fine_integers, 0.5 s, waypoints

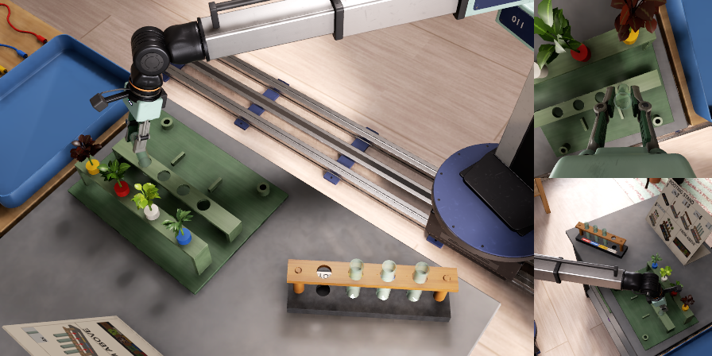R 994 -297 127, 37 1 -93, 1 -100 0, 25. Base. Camera 1137 563 1164, -26 -50 -83, -85 53 -5
99420,-29713,12692,-30804,-170,-5908,2466,0,0,0

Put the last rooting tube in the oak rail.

99275,-29235,19923,-30808,-168,-5904,18,-8,39,1
